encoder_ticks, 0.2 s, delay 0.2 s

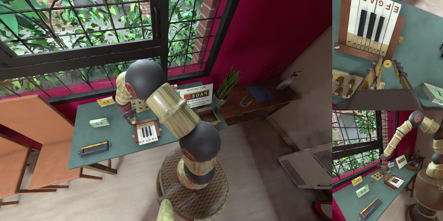R joints -19 15 38 92 0 34 -167, 536 174 76, 0 0 -100, -11 99 0, 33. Torso joints 247. Base. Camera 39 160 905, 47 -26 -84, -48 -88 0
1833,2221,2482,3100,2048,2434,143,33,247,0,0,2048

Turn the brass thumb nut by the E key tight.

1834,2219,2483,3101,2051,2432,140,18,247,0,0,2048
